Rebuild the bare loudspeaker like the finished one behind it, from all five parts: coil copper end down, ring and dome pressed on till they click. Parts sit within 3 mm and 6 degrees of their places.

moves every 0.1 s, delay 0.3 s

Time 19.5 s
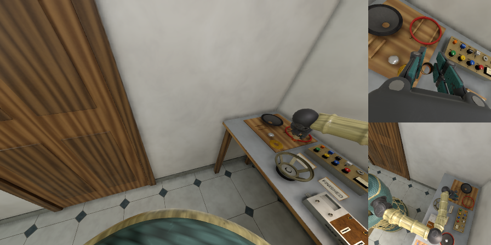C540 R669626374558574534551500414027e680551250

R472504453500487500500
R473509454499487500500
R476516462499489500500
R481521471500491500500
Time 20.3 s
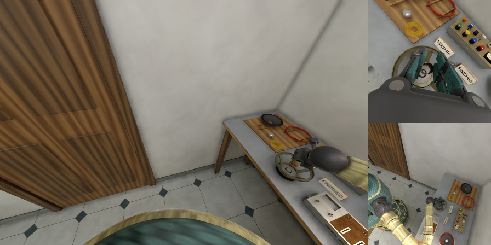C540 R647634338543574552577499437027e685571208

R500506500
hold
R499500500
hold
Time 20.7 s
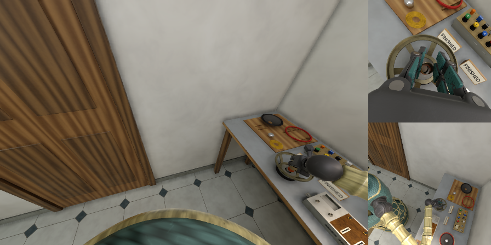C540 R646641336541574552579499439027e685574206

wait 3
R500500501
R500501501
R499502502501500499500
R499503502
R499505502
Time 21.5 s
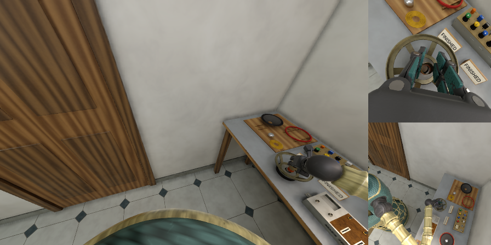C540 R647642336541574552579499439027e685573207

R499507502
R499509502
R499511501
R499510500
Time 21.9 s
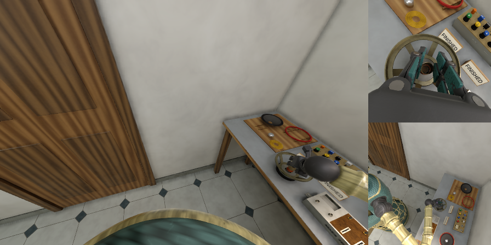C540 R647643337542574553579499439027e685573208

R499508500
hold
hold
hold
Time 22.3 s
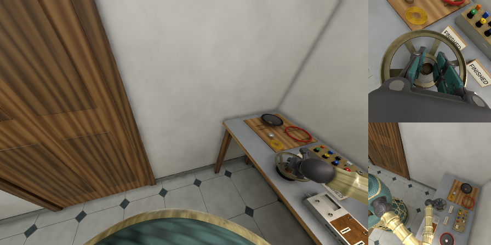C540 R646648338542574553579499439027e685572210

R499500500500500500512
hold
hold
R500499500
